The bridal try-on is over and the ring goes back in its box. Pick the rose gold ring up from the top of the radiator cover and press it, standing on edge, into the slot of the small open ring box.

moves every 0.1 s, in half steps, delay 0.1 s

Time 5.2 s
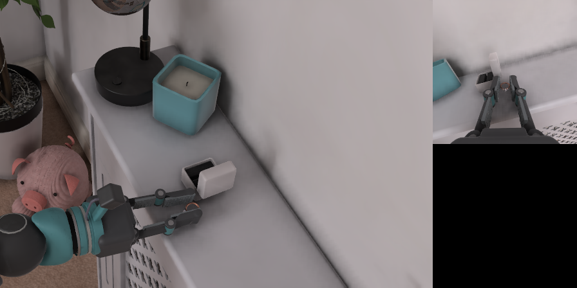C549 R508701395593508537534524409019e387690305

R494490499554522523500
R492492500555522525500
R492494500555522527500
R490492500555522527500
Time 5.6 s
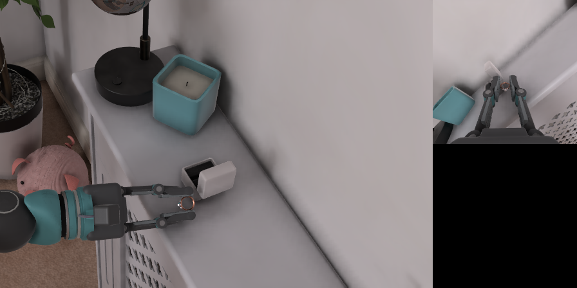C549 R506699395596512526512563423019e395689301

R491494504553524527500
R491496504553526527500
R491496504551528528500
R491494506549528528500
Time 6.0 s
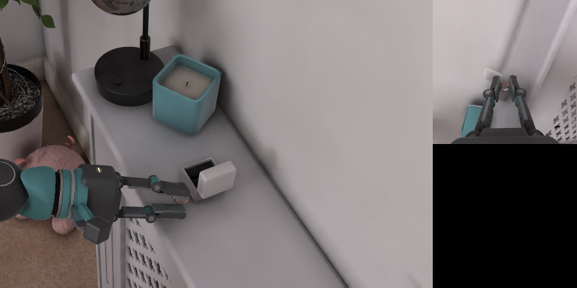C549 R504698396596524515485588455019e402687301

R492494508550530530500
R491496506548532530500
R490496508545534529500
R492496510545536529500
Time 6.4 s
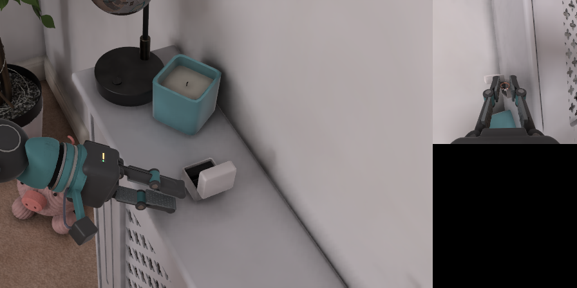C549 R502697397591541505459591494019e407684306

R494494511545538529500
R494494511543538527500
R495496513543540527500
R497496513541540528500
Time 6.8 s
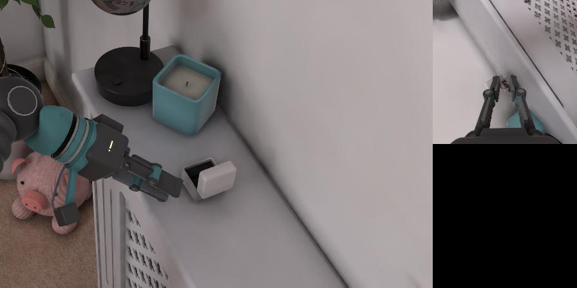C549 R500696400581559498446576536019e411680315

R499496515541542526500
R501494514538544524500
R501494516538546524500
R503496516536546525500
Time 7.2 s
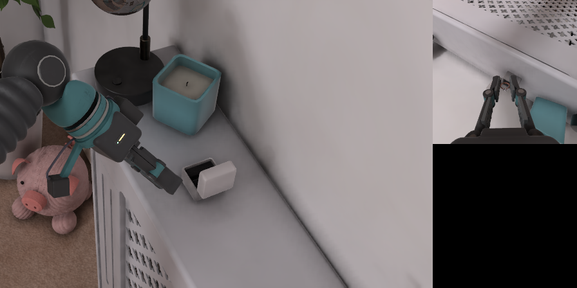C549 R500695403566575494451549572019e414677324

R505496515534548525500
R508494517534550523500
R510494516534550523500
R512496516531550522500
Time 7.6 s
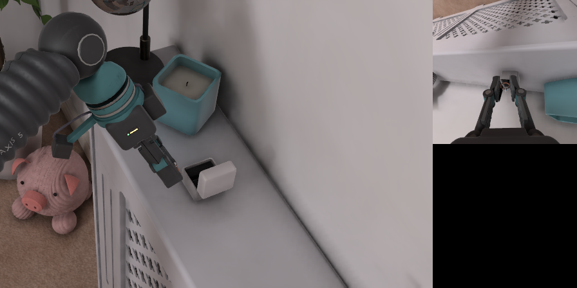C549 R501694406549587494476520595019e419675335

R514496515529552522500
R514496517525554521500
R516496515523556522500
R518498515521558522500
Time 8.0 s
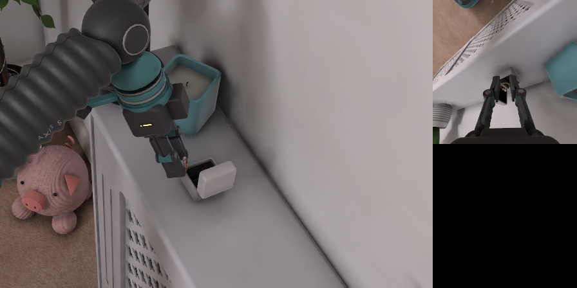C549 R504693410532595497513499599019e425675344

R519498512519558520500
R519498512516558519500
R519498510512560518500
R518500508508560519500
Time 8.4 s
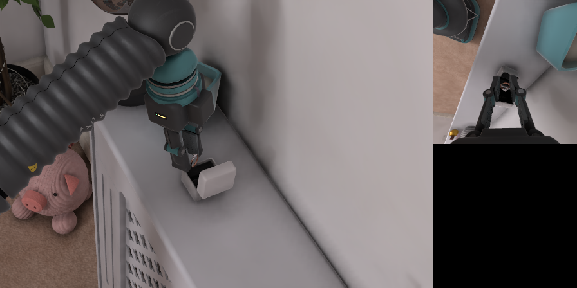C549 R507692412517599499554491583019e433675352

R518502506506554517500
R515502505503544514500
R513502503500534510500
R508502500499524506500
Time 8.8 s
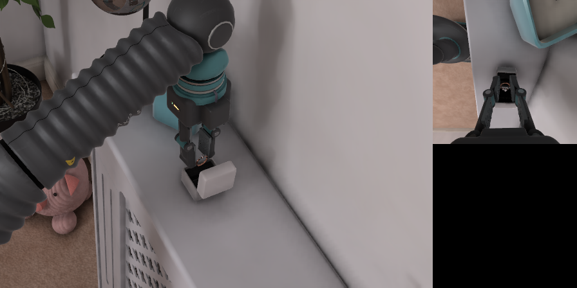C549 R511692414505600499582497558019e442677358

R506502499499516504500
R503502497498508502500
R504504499
hold
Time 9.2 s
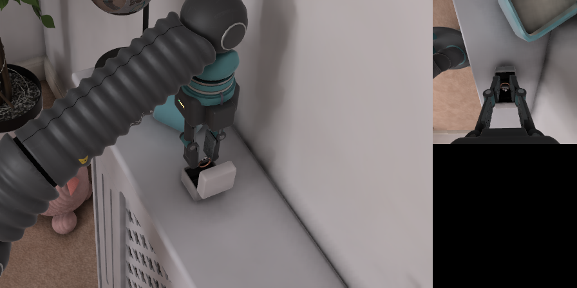C549 R512693413502600497587500549019e445678360

hold
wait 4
R500504498502502502500
R502510498
R502514498502500502500
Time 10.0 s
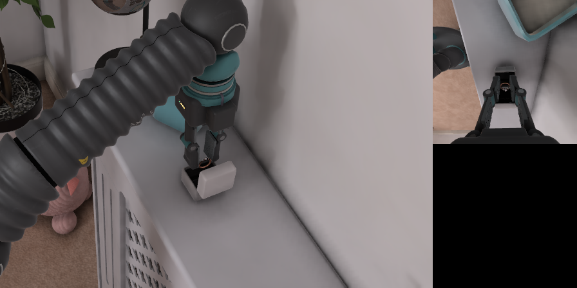C549 R512693413501600498587500549019e444678360

R502516498
R500512498
R500508500
R500506500
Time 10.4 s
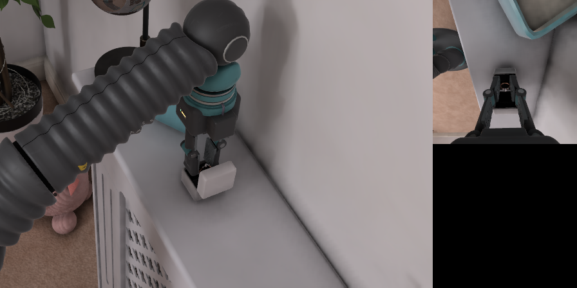C549 R513696413501600499587500549019e443677359

R500506500
hold
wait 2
R500504500
hold
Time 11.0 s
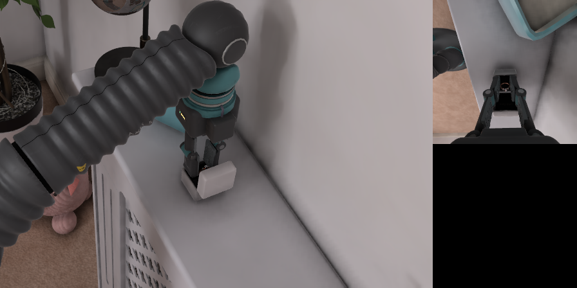C549 R512697413501600499587500549019e443677358

R500504500
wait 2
R502500500500500500510
R502500500500500500506
hold
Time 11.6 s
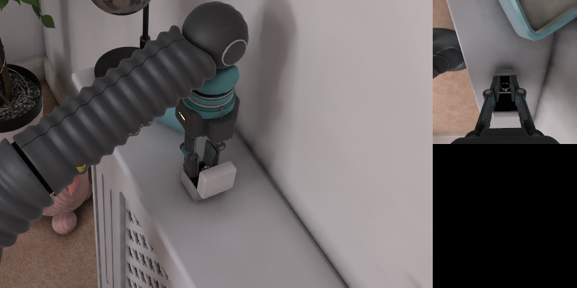C549 R513698413501600499587500549019e443677358

hold
R500498500
R500492498
R501486496
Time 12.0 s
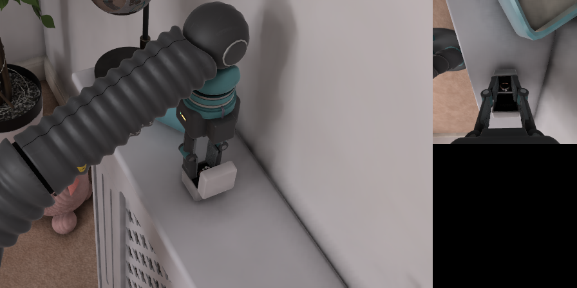C549 R513698413501600499587500549025e443677358

R503482495
R503484497
R502490498
hold
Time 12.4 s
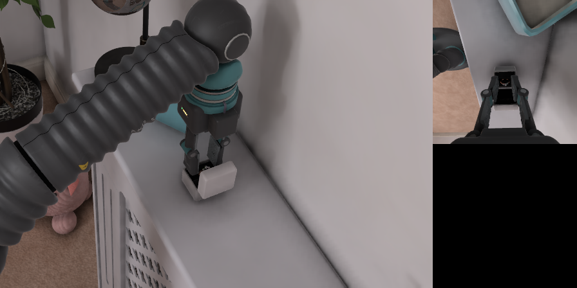C549 R513694412501600499587500549025e444678359

hold
R500500500500500500484
hold
hold
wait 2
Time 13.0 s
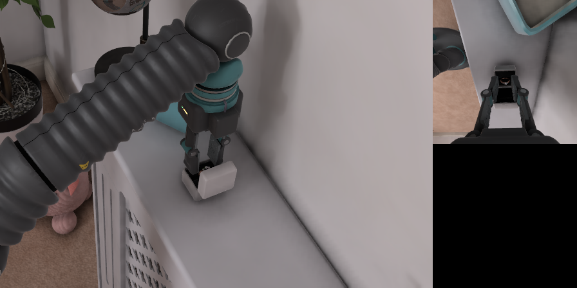C549 R513694412501600499587500549024e444678359

hold
hold
hold
R500504500
R500508500
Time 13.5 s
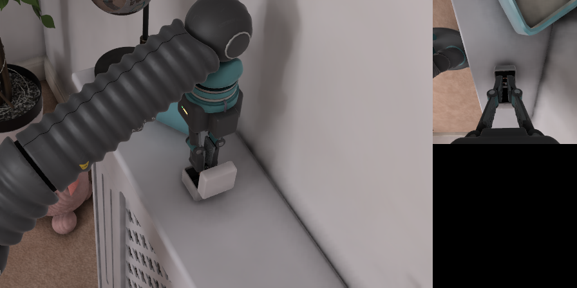C549 R513694412501600499587500549008e444678359

R500510500
R500512500
R500514500
R500512500
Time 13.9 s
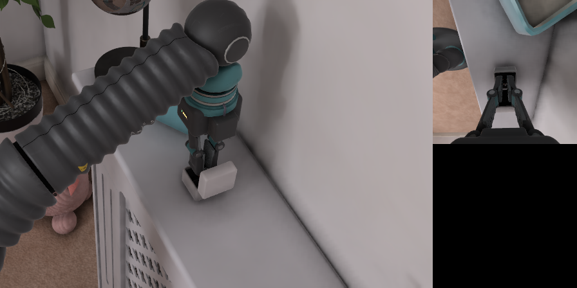C549 R513696412501600499587500549009e444677359

hold
R500506500500500502497
hold
R500506500500500500500
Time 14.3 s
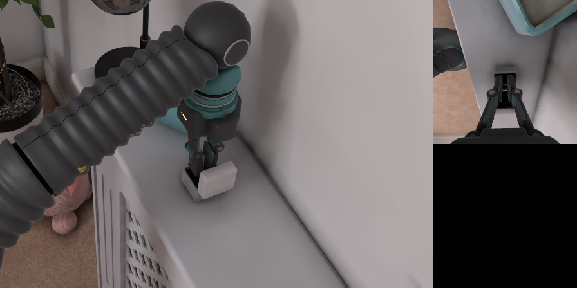C549 R513697412501600499587500549009e443677358

R500506500500500500509
hold
hold
R502508502
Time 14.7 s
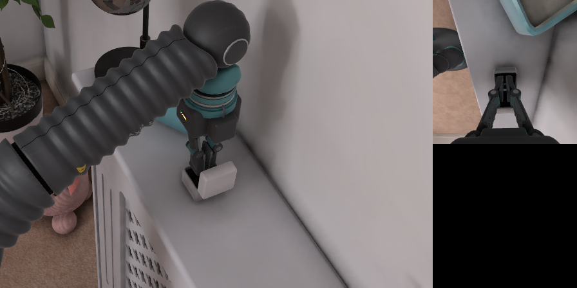C549 R513697412501600499587500549007e443677358

hold
hold
hold
R500500500500500500523
R500496500
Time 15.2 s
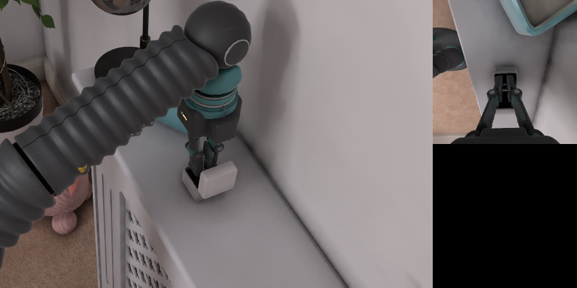C549 R513697412501600499587500549008e443677358

R498486500502500498500
R496476499501500494540
R491472498502500481540
R485472499503500469540
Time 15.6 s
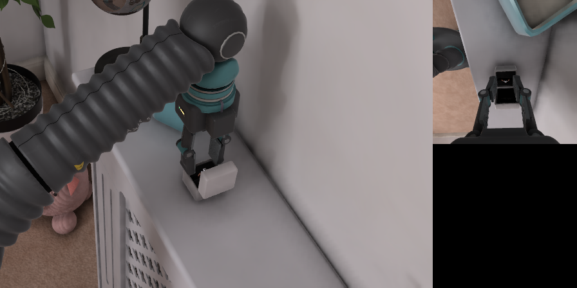C549 R513693412504600499587497548042e443677358

R475472499504500460540
R473476498503500456525
R467478497504500454500
R462480496504500454500
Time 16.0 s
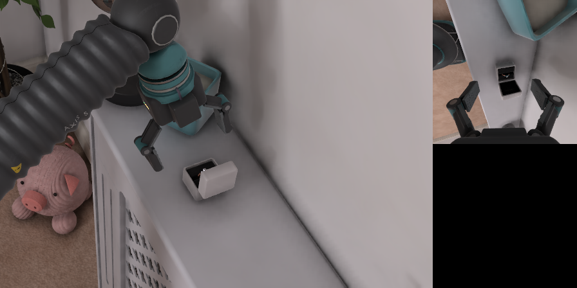C549 R508688412533594501583470548096e431675350

R460482496504500460500
R465484498503498469500
R471490498502500481500
R479494496502500491500
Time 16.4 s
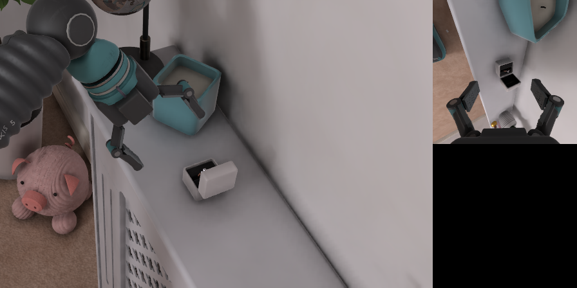C549 R500684411557582504571448548096e420675336

R487496499499500496500
hold
hold
hold
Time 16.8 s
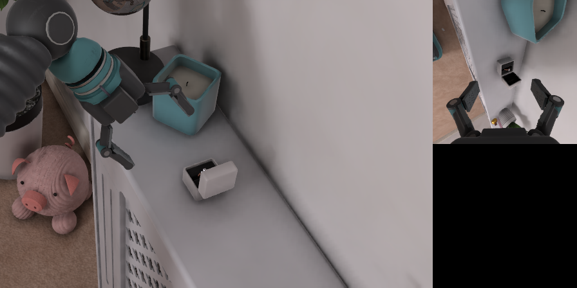C549 R497684411559580504570446547096e418676332

hold
hold
hold
hold
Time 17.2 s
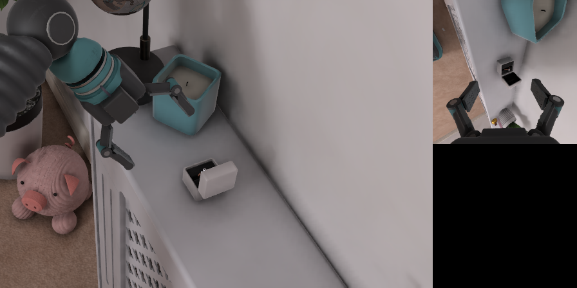C549 R497684411559580504570446547096e418676332

hold
hold
hold
hold
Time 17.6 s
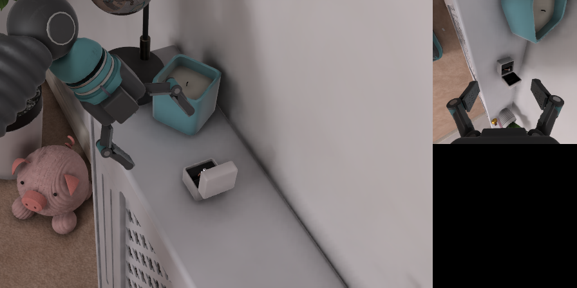C549 R497684411559580504570446547096e418676332

done
